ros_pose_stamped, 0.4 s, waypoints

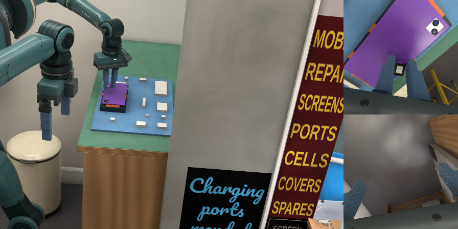R 362 -205 262, 0 0 -100, 0 100 0, 110. L 331 407 67, 0 0 -100, -77 -64 0, 18. Base. Camera 729 -1193 880, -9 87 -48, 98 16 10
right_pose: {position: {x: 0.3624, y: -0.2055, z: 0.2618}, orientation: {x: 0.000, y: 1.000, z: 0.000, w: 0.000}}
right_gripper: {position: 0.1100}
left_pose: {position: {x: 0.3309, y: 0.4071, z: 0.0669}, orientation: {x: 0.904, y: -0.427, z: -0.001, w: 0.000}}
left_gripper: {position: 0.0180}
base: {forward: 0.0000, left: 0.0000, turn_left: 0.000}

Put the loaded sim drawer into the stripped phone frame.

right_pose: {position: {x: 0.3623, y: -0.2055, z: 0.2618}, orientation: {x: 0.000, y: 1.000, z: 0.000, w: 0.000}}
left_pose: {position: {x: 0.3148, y: 0.3872, z: 0.0670}, orientation: {x: 0.641, y: -0.767, z: 0.002, w: 0.003}}
left_gripper: {position: 0.0125}
base: {forward: 0.0000, left: -0.0001, turn_left: 0.000}
